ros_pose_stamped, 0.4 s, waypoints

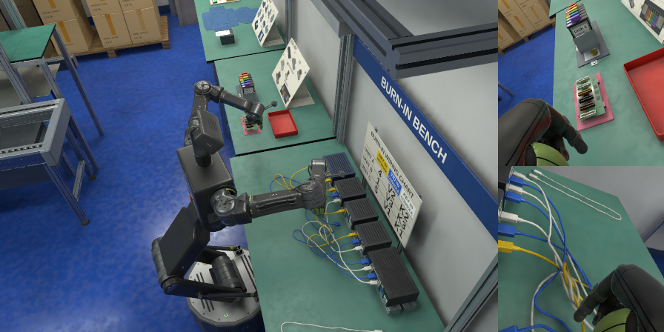R 466 -224 99, 13 -12 -98, -65 -76 1, 6, tips 15 32 124, 15 62 125, 6 44 75, -10 40 66, -21 39 60. L 427 406 171, 17 0 -99, 1 -100 0, 9, tips 15 -30 124, 15 -64 125, 6 -43 74, -10 -41 66, -21 -39 60. Base. Camera -149 -1140 1498, 21 68 -70, 92 -38 -8
right_pose: {position: {x: 0.4656, y: -0.2236, z: 0.0986}, orientation: {x: 0.934, y: -0.345, z: 0.084, w: 0.034}}
right_gripper: {position: 0.0057}
right_thumb: {thumb_x: 0.0146, thumb_y: 0.0320, thumb_z: 0.1243}
right_index: {index_x: 0.0154, index_y: 0.0616, index_z: 0.1254}
right_middle: {middle_x: 0.0064, middle_y: 0.0437, middle_z: 0.0747}
right_ring: {ring_x: -0.0096, ring_y: 0.0404, ring_z: 0.0661}
right_little: {little_x: -0.0214, little_y: 0.0392, little_z: 0.0600}
left_pose: {position: {x: 0.4272, y: 0.4056, z: 0.1707}, orientation: {x: -0.996, y: -0.003, z: -0.085, w: 0.002}}
left_gripper: {position: 0.0090}
left_thumb: {thumb_x: 0.0150, thumb_y: -0.0298, thumb_z: 0.1244}
left_index: {index_x: 0.0153, index_y: -0.0645, index_z: 0.1253}
left_middle: {middle_x: 0.0058, middle_y: -0.0431, middle_z: 0.0737}
left_ring: {ring_x: -0.0103, ring_y: -0.0407, ring_z: 0.0664}
left_little: {little_x: -0.0210, little_y: -0.0391, little_z: 0.0598}
base: {forward: 0.0000, left: 0.0000, turn_left: 0.000}

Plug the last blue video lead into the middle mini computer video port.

right_pose: {position: {x: 0.4703, y: -0.2320, z: 0.0641}, orientation: {x: 0.903, y: -0.425, z: 0.063, w: 0.031}}
right_gripper: {position: 0.0062}
right_thumb: {thumb_x: 0.0150, thumb_y: 0.0317, thumb_z: 0.1243}
right_index: {index_x: 0.0151, index_y: 0.0622, index_z: 0.1255}
right_middle: {middle_x: 0.0063, middle_y: 0.0436, middle_z: 0.0747}
right_ring: {ring_x: -0.0097, ring_y: 0.0397, ring_z: 0.0658}
right_little: {little_x: -0.0209, little_y: 0.0392, little_z: 0.0595}
left_pose: {position: {x: 0.4281, y: 0.4055, z: 0.1703}, orientation: {x: -0.996, y: -0.003, z: -0.085, w: 0.002}}
left_gripper: {position: 0.0091}
left_thumb: {thumb_x: 0.0145, thumb_y: -0.0287, thumb_z: 0.1242}
left_index: {index_x: 0.0149, index_y: -0.0633, index_z: 0.1251}
left_middle: {middle_x: 0.0057, middle_y: -0.0432, middle_z: 0.0738}
left_little: {little_x: -0.0207, little_y: -0.0391, little_z: 0.0600}
base: {forward: 0.0002, left: 0.0000, turn_left: 0.001}
